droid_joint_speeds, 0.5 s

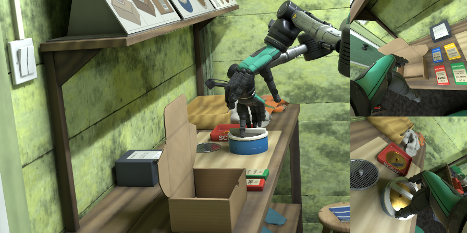R joints 51 75 -57 110 55 -115 146, 379 -447 74, -1 -2 -100, -44 -90 2, 96, tips 19 -13 122, 20 98 126, 3 104 125, -12 105 121, -28 103 103. L joints 98 20 -80 111 57 -98 85, 458 -44 249, 0 0 -100, -100 0 0, 96, tips 15 12 123, 21 -106 124, 4 -106 125, -13 -107 122, -28 -104 102. Torso joints 242. Camera 814 1315 532, -11 -97 -21, -99 14 -8

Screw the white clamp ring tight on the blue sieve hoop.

[0.36, 0.14, -0.26, 0.14, 0.12, -0.03, -0.07, 0.03, -0.011, -0.003, 0.001, 0.003, 0.015, -0.003, 0.001, 0.014, 0.000, 0.000, 0.000, 0.000, 0.000, 0.000, 0.000, 0.00, 0.00, 0.00, 0.01, 0.00, 0.00, 0.01, 0.00, 0.000, 0.000, 0.000, 0.000, 0.000, 0.000, 0.000, 0.000, 0.000, 0.000, 0.000, 0.000, 0.000, 0.000, 0.000, 0.002]
